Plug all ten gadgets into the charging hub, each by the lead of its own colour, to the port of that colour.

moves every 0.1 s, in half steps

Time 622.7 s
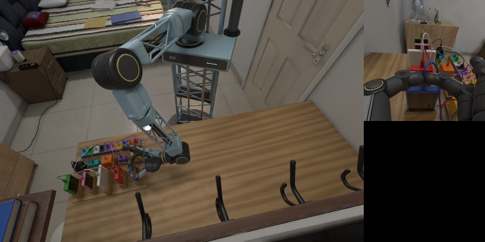C554 R427706332404525487486497599000t500487656i530596676m500508658r470605672e449583360

Ri500498500
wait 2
R498512501
R498514501
R497514502
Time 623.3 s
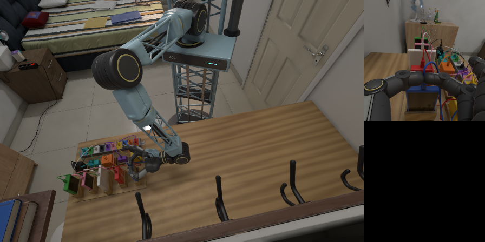C554 R427706332404525487486497599000t500487656i530594676m500508658r470605672e449583360

R497516502
hold
hold
hold
hold
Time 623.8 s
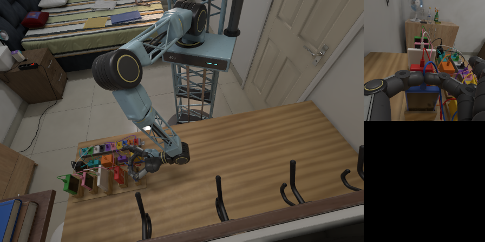C554 R427707332404525487486497599000t500487656i530594676m500508658r470605672e449584360

hold
R498512501
R498514501
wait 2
R500508500t500516490i500503499m500475483r500505496
R500502500t500505496i500515493m500490493r500510493
R503502500t500492501i500519490m500508501r500517487
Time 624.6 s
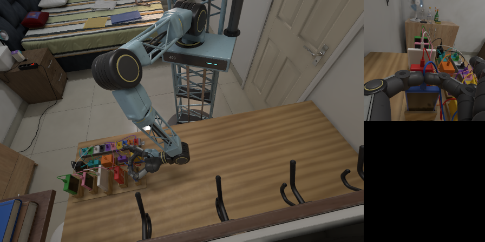C554 R427707332404525487486497599000t500487656i530599674m500508658r470606672e449584361

R506500501t500487502i500521487m500515502r500516488
R514498502t500487502i500516489m500517503e518498491
R521496504i500513490m500513502r500505495e527494486
R531486504t500496501m500505501r500505496e544478481
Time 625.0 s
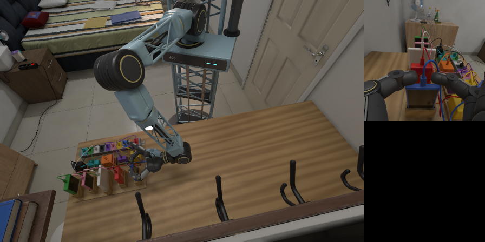C554 R430706332404525487486496599026t500475658i530621660m500524660r470620661e452583359

R535472503t500499500m500500501r500505496
R537444502m500498500r500505496
R532426506t500501500r500504496e543420497
R518446504e546436495
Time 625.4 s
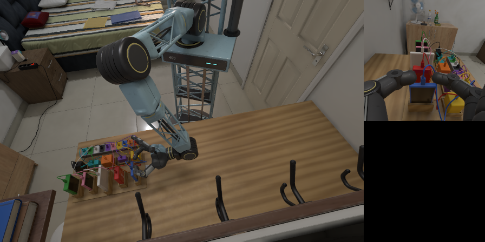C554 R437696333404525487486497599027t500474658i530625657m500524660r470624658e461571357

Re525474496
Rr500504496
Rr500503497
hold
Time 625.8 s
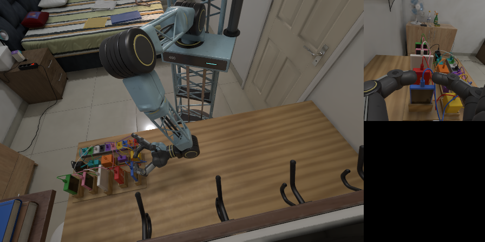C554 R437693333404525487486496599026t500474658i530625657m500524660r470621660e464568357

hold
R503486500t500497500m500503500r500503497
R508470501t500493500m500507500
R526458505t500490500m500510500r500503497
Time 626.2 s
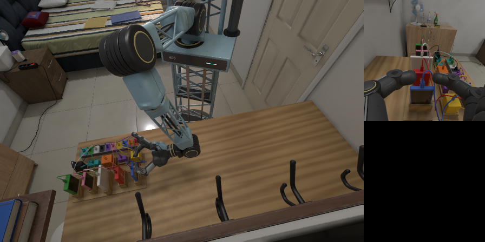C554 R438690333404525487486496599030t500472658i530625657m500526660r470619662e464565357

R543456507t500488504m500512504r500503497
R552458505t500488509m500512509e534466499
R551464506t500487514m500512514r500503497e558462493
R539474505t500488514m500511513r500503497e554470494
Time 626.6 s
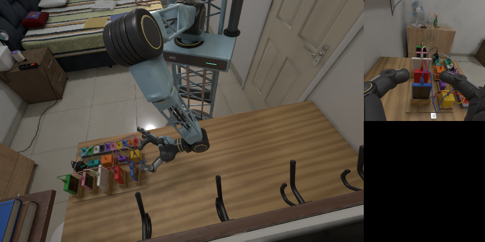C554 R448681335404525487486497599059t500458666i530625657m500541669r470618663e472557357

R528484504t500489510m500509509r500503497
R511492501
Rr500505496
Rr500506495
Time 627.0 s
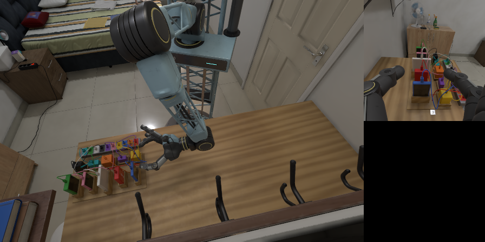C554 R452679335404525487486496599080t500447677i530625657m500550678r470616665e476554357

hold
Rr500505496
Rr500505496
hold
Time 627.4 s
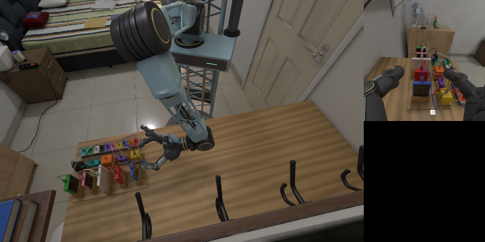C554 R452679335404525487486496599080t500447676i530625657m500550678r470620661e476554357

Rr500504496
Rr500503497
hold
hold
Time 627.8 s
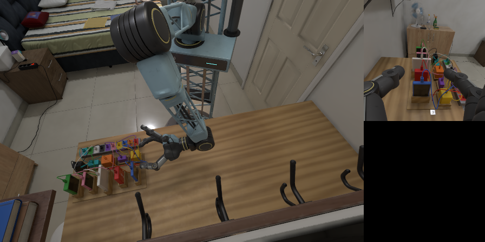C554 R452679335404525487486496599079t500447676i530625657m500550678r470624657e476554357

hold
hold
hold
hold
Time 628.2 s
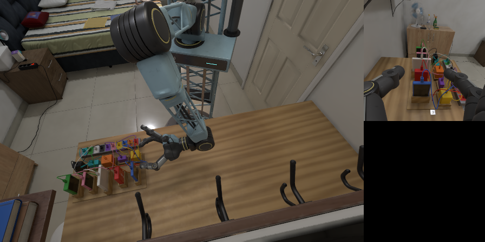C554 R452679335404525487486496599079t500447676i530625657m500550678r470625657e476554357

hold
hold
hold
hold
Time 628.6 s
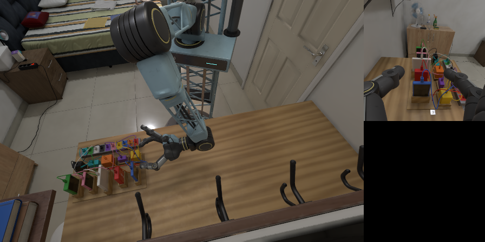C554 R452679335404525487486496599079t500447676i530625657m500550678r470625657e476554357

done
